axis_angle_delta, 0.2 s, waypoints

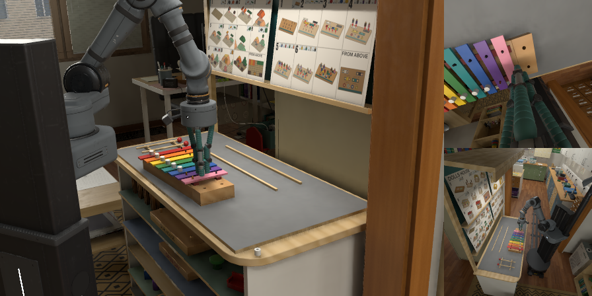R 324 -231 93, -1 -1 -100, -15 -99 1, 13. Base. Camera -839 -883 586, 85 43 -31, 44 -90 -4

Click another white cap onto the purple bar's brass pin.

position: 1.0 4.2 0.2; rotation: 0.14 -0.04 0.99 3.5; gripper: 0.8
base: 0.0 0.0 0.0
